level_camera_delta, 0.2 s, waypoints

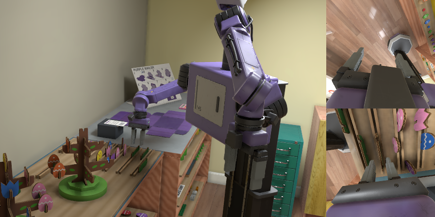R -84 707 1858, -4 98 -17, -96 0 26, 32. L 218 411 897, 0 100 0, -44 0 90, 94. Base. Camera 1560, 2 27 96, 100 -6 0

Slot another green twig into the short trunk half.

R500511501 L500500500 B500500500
